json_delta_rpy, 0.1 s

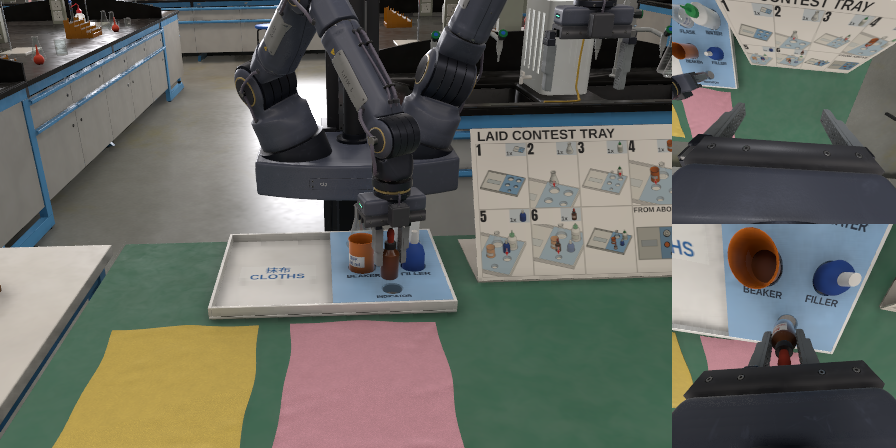R 472 41 890, 0 -1 -100, -26 97 -1, 33. L 437 361 1187, 0 0 -100, 0 100 0, 110. Base. Camera 1477 -69 1404, -91 1 -41, 2 100 -2

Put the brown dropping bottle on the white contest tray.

{"right": {"position": {"x": 0.2, "y": 1.1, "z": -1.9}, "rotation": {"roll": 0.1, "pitch": -0.1, "yaw": 0.0}, "grip": 0.28}}
